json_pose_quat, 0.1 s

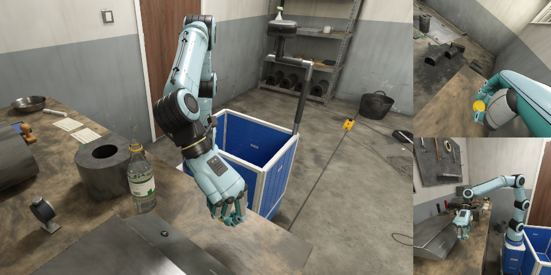R 663 407 85, 1 0 -100, 2 100 0, 22, tips 18 35 148, 29 74 149, 7 75 149, -11 48 72, -25 48 65. Camera 993 611 532, -67 -52 -53, -62 78 1
{"arm": {"position": [0.663, 0.407, 0.085], "rotation": [0.003, 0.010, 1.000, 0.001], "gripper": 0.022, "thumb": [0.018, 0.035, 0.148], "index": [0.029, 0.074, 0.149], "middle": [0.007, 0.075, 0.149], "ring": [-0.011, 0.048, 0.072], "little": [-0.025, 0.048, 0.065]}}

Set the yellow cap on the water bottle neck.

{"arm": {"position": [0.674, 0.368, 0.139], "rotation": [0.003, -0.082, 0.997, 0.001], "gripper": 0.007, "thumb": [0.021, 0.065, 0.136], "index": [0.026, 0.060, 0.143], "middle": [0.006, 0.060, 0.142], "ring": [-0.011, 0.049, 0.069], "little": [-0.025, 0.048, 0.062]}}
